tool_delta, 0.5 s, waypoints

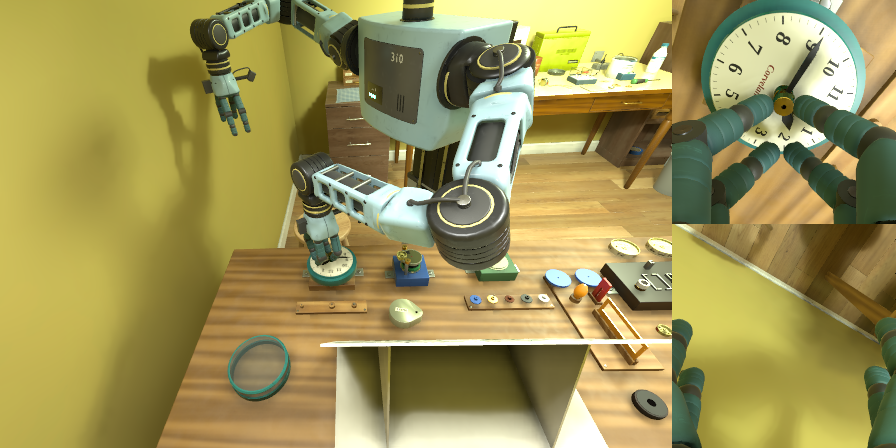R -317 326 879, 0 100 0, 49 0 -87, 112, tips 19 -66 131, 19 66 131, -19 66 131, -19 -66 131. L -62 519 512, 0 100 -1, 46 -1 -89, 12, tips 18 13 131, 19 -14 131, -19 -11 131, -19 7 131. Base. Camera 1444, -4 64 77, 100 6 0

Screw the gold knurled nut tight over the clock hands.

R500500500 L501496501500500526488t500494498i500510496m500512495r500488495 B500500500
